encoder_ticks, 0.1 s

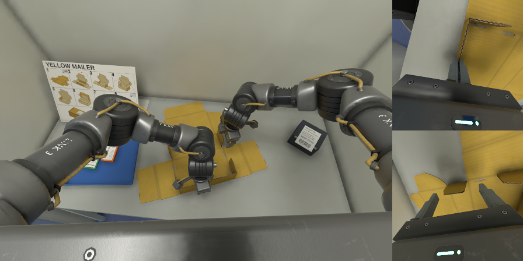R joints 69 18 -109 80 -53 -25 47, 540 -145 98, 21 4 -98, -96 -18 -22, 96. L joints 62 -7 -114 85 -67 -27 105, 334 -23 70, 1 0 -100, 98 22 1, 2. Torso joints 945. Base. Camera 116 -1 826, 53 -2 -85, -3 -100 0
2834,2258,809,2959,1450,1768,2585,96,2749,1970,746,3018,1286,1744,3248,2,945,0,0,2048

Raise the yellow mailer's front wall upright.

2779,2227,779,2846,1557,1773,2503,96,2743,1967,737,2997,1301,1750,3216,0,944,0,0,2048
